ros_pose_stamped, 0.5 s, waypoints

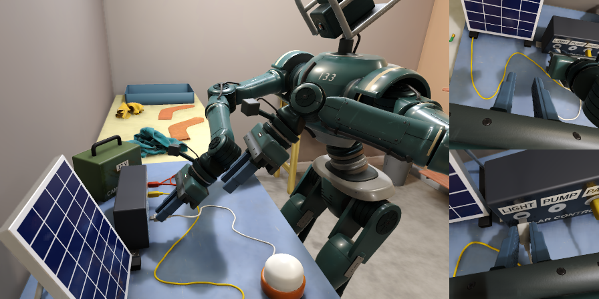R 577 128 71, 71 -7 -70, -10 -100 0, 17. L 458 261 205, 66 -14 -74, -21 -98 -1, 25. Base. Camera 639 756 490, -30 -87 -38, -95 32 2
right_pose: {position: {x: 0.5765, y: 0.1285, z: 0.0710}, orientation: {x: 0.921, y: -0.044, z: 0.386, w: 0.019}}
right_gripper: {position: 0.0169}
left_pose: {position: {x: 0.4582, y: 0.2610, z: 0.2055}, orientation: {x: 0.927, y: -0.100, z: 0.360, w: 0.036}}
left_gripper: {position: 0.0249}
base: {forward: 0.0000, left: 0.0000, turn_left: 0.000}

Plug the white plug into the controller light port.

right_pose: {position: {x: 0.5933, y: 0.1275, z: 0.0713}, orientation: {x: 0.921, y: -0.044, z: 0.386, w: 0.018}}
right_gripper: {position: 0.0000}
